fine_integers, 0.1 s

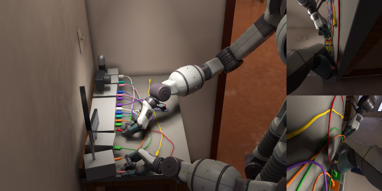R 710 86 24, 85 18 -50, -24 97 -5, 0, tips 20 46 153, 25 68 155, 9 55 91. L 645 328 14, 82 25 -52, -39 90 -18, 0, tips 18 -41 154, 24 -70 156, 9 -54 92. Base. Camera 327 1274 1084, 19 -80 -57, -98 -21 -4
71004,8645,2360,-2838,20780,912,0,2022,4619,15304,2461,6840,15511,885,5470,9071,64537,32820,1397,-5312,20503,481,30,1838,-4131,15380,2428,-6957,15564,862,-5445,9237,0,0,0

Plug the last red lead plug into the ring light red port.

71047,8739,2578,-2845,20975,933,0,2217,5330,15123,2563,6093,15313,885,5460,8680,64647,32828,1147,-5310,20504,481,0,2237,-5523,14978,2626,-5870,15190,861,-5437,8902,4,2,2
